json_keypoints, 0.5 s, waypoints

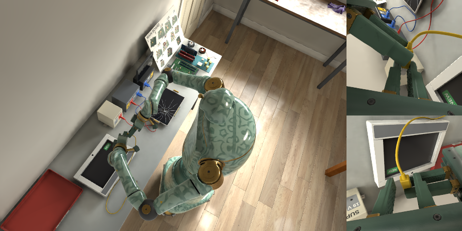R 466 -3 196, 42 46 -79, 0 86 50, 31. L 492 9 191, 0 -86 -50, 0 50 -86, 12. Base. Camera 350 618 1525, -7 -51 -86, -98 -12 15
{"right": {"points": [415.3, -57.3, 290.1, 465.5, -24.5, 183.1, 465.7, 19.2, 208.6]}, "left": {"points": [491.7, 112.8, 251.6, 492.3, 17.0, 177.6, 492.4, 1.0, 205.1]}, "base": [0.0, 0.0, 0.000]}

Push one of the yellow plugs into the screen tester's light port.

{"right": {"points": [415.6, -57.0, 290.1, 465.8, -11.0, 190.8, 465.9, 6.3, 200.8]}, "left": {"points": [491.7, 112.7, 251.6, 492.2, 14.0, 182.5, 492.3, 3.8, 200.1]}, "base": [0.1, 0.0, 0.000]}
